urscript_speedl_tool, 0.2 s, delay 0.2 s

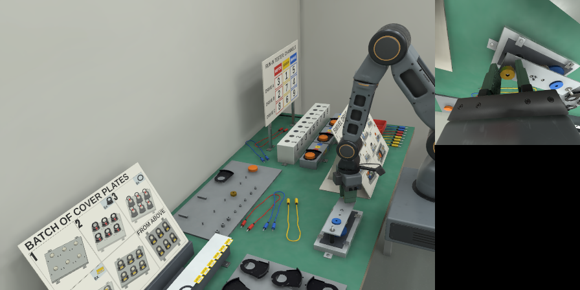R 361 787 1126, 1 100 0, 7 0 -100, 30. Base. Camera 878, -5 44 90, 99 11 0

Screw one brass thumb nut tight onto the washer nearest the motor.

speedl(in_tool([0.000, -0.002, 0.000, 0.01, -0.01, -1.96]), a=5)
rq_move(174)
set_base([0.000, 0.000, 0.00])
